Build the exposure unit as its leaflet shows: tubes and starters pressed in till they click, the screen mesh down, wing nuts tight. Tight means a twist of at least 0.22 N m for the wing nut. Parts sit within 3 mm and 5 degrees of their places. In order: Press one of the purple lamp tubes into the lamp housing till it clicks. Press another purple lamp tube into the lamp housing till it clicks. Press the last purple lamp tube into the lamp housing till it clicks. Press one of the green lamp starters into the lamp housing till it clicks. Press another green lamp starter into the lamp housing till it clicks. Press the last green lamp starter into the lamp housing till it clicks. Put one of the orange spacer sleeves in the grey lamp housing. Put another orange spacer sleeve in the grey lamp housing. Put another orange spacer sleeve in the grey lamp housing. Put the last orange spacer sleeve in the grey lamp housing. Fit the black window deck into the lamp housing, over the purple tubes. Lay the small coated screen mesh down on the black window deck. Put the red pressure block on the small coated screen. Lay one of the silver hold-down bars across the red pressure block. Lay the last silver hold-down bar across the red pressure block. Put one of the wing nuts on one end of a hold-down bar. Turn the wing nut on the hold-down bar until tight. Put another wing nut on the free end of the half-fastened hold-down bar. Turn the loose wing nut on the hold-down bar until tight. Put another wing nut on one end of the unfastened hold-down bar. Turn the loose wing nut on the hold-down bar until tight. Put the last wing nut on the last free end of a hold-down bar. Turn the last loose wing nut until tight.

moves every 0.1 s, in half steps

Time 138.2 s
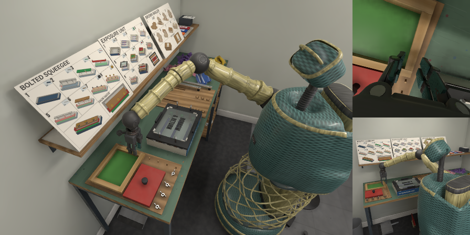C542 R445710419495600502536500593039e534616493

R502530504
R501534502
R500528500e494518505
R502520499
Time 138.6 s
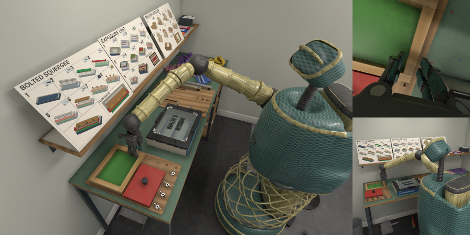C542 R445716420495600502536500593039e533619493

R501516502
R500510500
R502506499
R502504499
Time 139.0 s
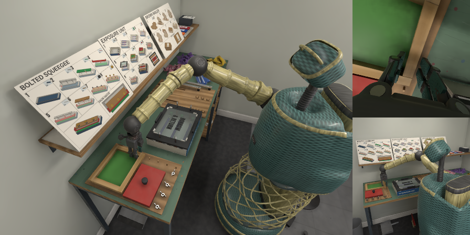C542 R445719420495600502536500593039e532620493

R500502500
hold
R500500500500500500461
hold
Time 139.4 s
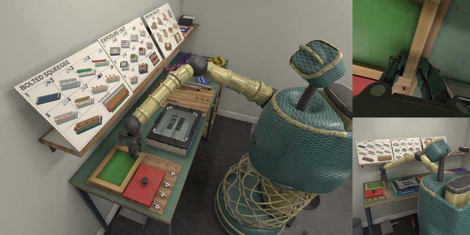C542 R445720420495600502536500593039e532621493

hold
hold
hold
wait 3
R500494500
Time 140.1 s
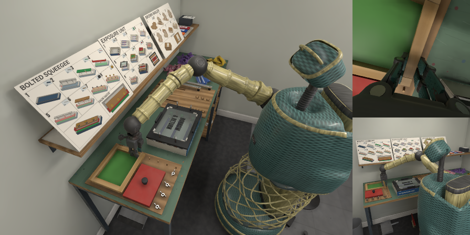C542 R445719420495600502536500593025e532621493

R502488499
R504470498
R507452496498500501500
R511428495e517466512
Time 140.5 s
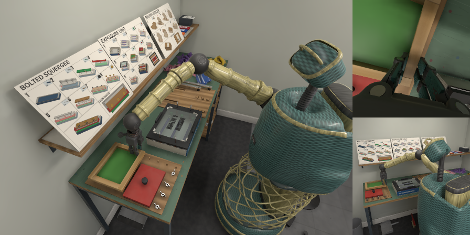C542 R446712420496600502536500593025e533617493

R516410492e522456513
R524400495e527448513
R530398498e532444515
R540406509e536444527
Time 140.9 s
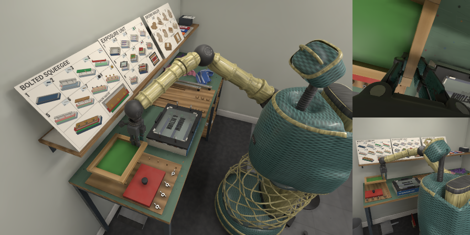C542 R452690419495600502536500593025e539606496

R550420524
R563444540
R572466556e551454575
R578484566e552464586
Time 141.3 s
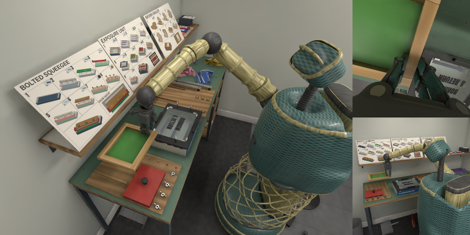C542 R466680429495600502536500593025e550594508

R580498572e553470588
R581504573e554476587
R581504573e558480585
R582506575e560484584
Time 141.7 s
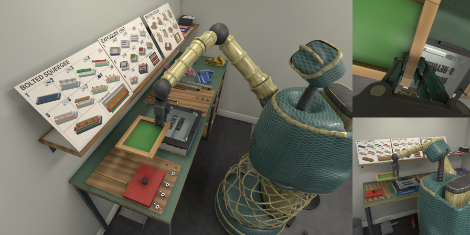C542 R484681445495600502535500594025e562588527

R582506575e563486582
R581506573e564490580
R581504573e567496581
R582506575e571500579
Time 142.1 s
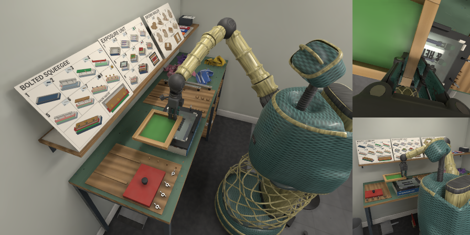C542 R502682461495600502535500593025e577586544

R582506575e572506578
R581506573e575510579
R579506573e577516578
R572514573e573524575
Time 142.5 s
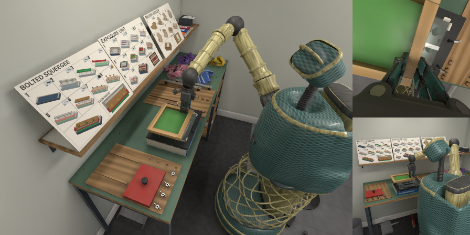C542 R519684477495600502535500593025e593588562

R565522573e569532571
R543534564e549534558
R521542552e528534542
R502542535502500499500e507526523
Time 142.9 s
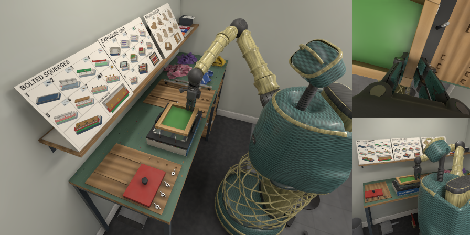C542 R527692491496600502536500593025e604594574

R492536520e495520512
R489524510e492512506
R491512504
R496506502
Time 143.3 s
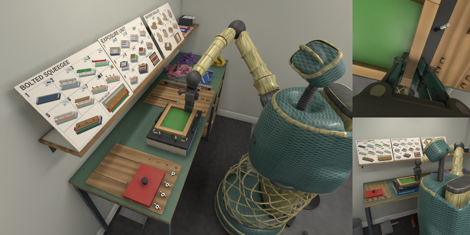C542 R525697493496600503536499593025e602597575

R497502499
R499500498
hold
R500498500497500504500
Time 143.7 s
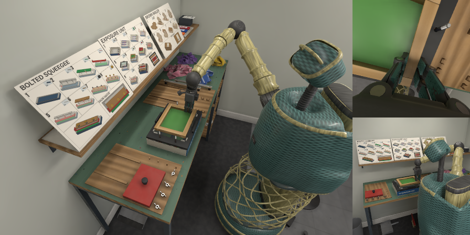C542 R525697493496600503536499593025e602597575

hold
R500498500498500501500
hold
R501500497
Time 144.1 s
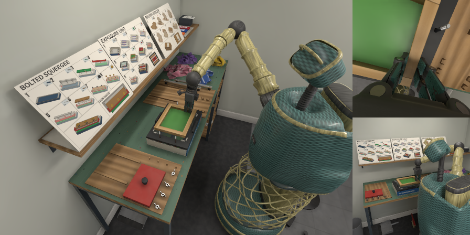C542 R525697493495600502536500593025e602598576

R500508496
R499516494496500502500
R500516496
R502514499
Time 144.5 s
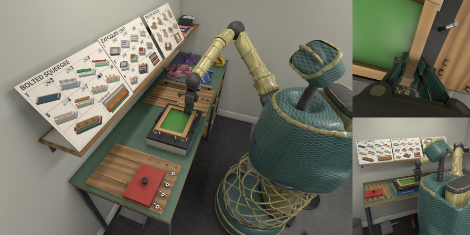C542 R525701492495600501536501593025e601598575

R502514499
R499512498
R500506500
R502502499
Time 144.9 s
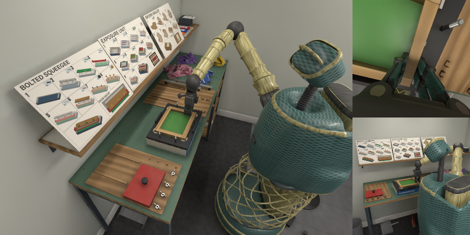C542 R525703492495600501536501593025e600599575

hold
hold
R499498498
R499498498500500500510
hold
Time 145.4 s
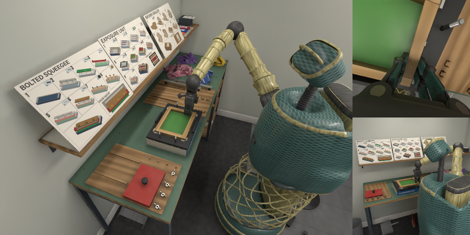C542 R525703492495600501536500593030e600598575

hold
hold
hold
hold
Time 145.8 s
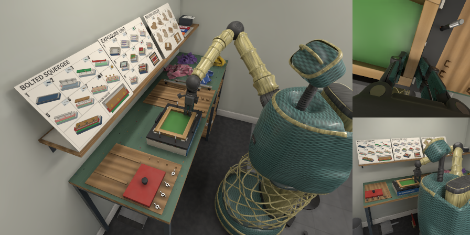C542 R525703492495600501536501593035e600598575

R502478499e510500506
R499454498e518494505
R495428489e519478493
R488412475500500500513e510466479
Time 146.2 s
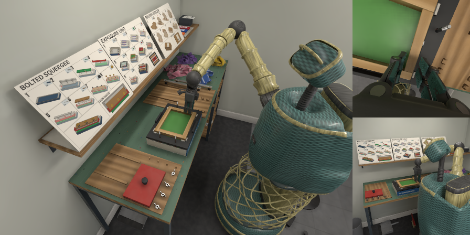C542 R525694491495600501536501593035e603596575

R473428446e479460457
R459458422e446460433
R450484409501500497500e428466422
R450496404e422474420
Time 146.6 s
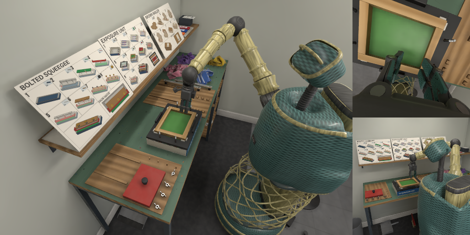C542 R517683476496600502536500593048e593588562

R453502405e426482418
R453504405497500499500e429488419
R450504404e430492418
R450504404e434496417
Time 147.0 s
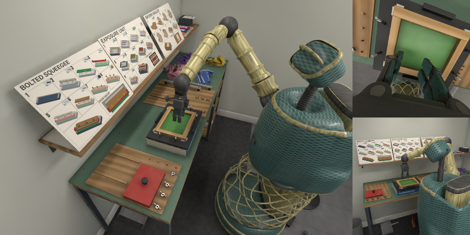C542 R506683455497600501536500593048e577584543

R450504404498500501500e438500417
R451504406e440504416
R451502406497500499500e443508417
R451504406e445514416
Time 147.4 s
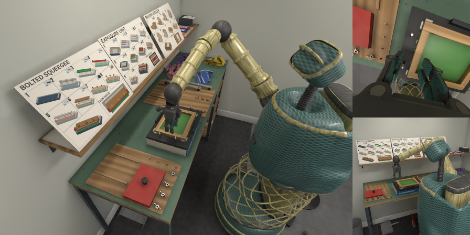C542 R495683435498600501536500593048e564585524

R450502404e448516414
R450504404500500500500e452520412
R450504404e454524411
R451504406e457526414
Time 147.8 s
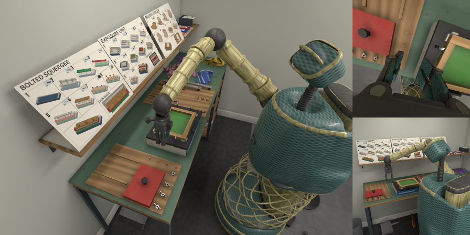C542 R484684413499600501536499593048e553589504

R451502406498502501500e461528412
R451502406e464532410
R451506406498500501500e465536408
R451512406e467542407
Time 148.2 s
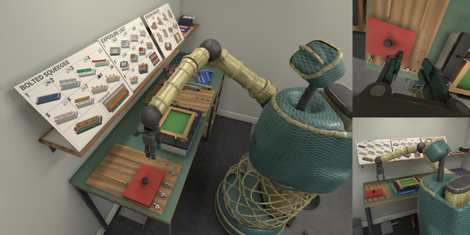C542 R473684393500600500536500593048e544597484

R454526411498500501500e468550409
R458546420e470556417
R470560444e474552439
R480564465e479544463
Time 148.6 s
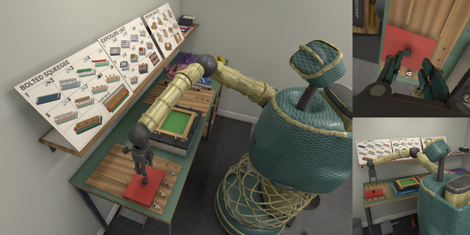C542 R465693376501600500536500593048e538608466

R490554485
R496540496
R497526499500500500500
R500518500
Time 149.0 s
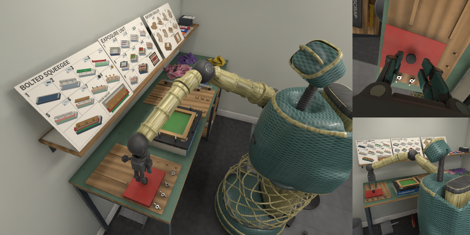C542 R463702373500600500536500593048e536613463

R500512500
R500506500
R500504500
hold
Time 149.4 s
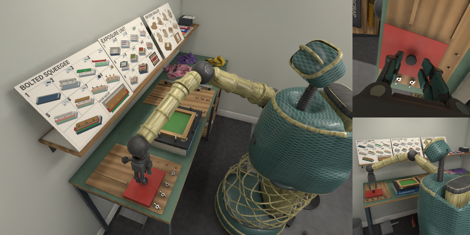C542 R463704373500600500536500593048e535614463

hold
hold
R502516499
R503534501
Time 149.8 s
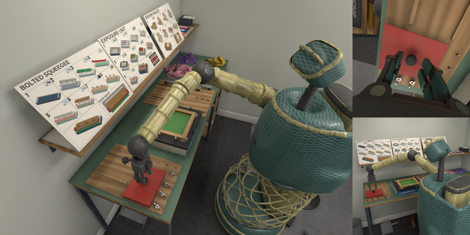C542 R463706373500600500536500593048e535615463

R500538500e491520504
R500532500
R503526501
R502518499
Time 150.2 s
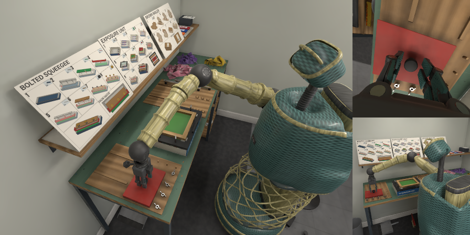C542 R463713373501600500536500593048e533618463

R500510500
R500508500498500501500
hold
R500502500
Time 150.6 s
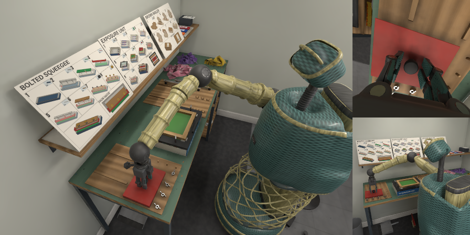C542 R463715373500600499536501593048e533619463

R500500500
R500500500500500500460
R500500500500500500460
R500500500500500500460
